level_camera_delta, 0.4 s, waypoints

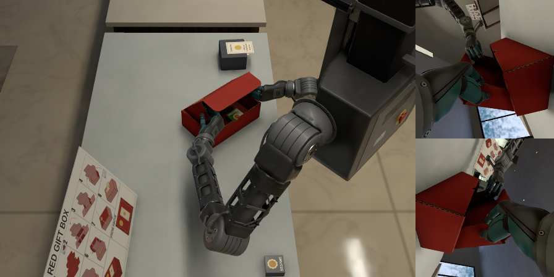R 164 1273 1310, -77 16 61, -63 -19 -75, 0, tips 15 42 123, 22 53 125, 4 53 126, -11 54 122. L -3 1275 1169, -43 18 89, -88 16 -45, 0, tips 15 -41 123, 21 -53 125, 4 -53 126, -13 -54 123. Base. Camera 1416, 1 77 64, 100 -1 0

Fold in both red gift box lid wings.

R506528495517500515501t505528486i498481490m501490494r501488495 L506522492519500514500t504471485i498521489m500509494r502512493 B500500500
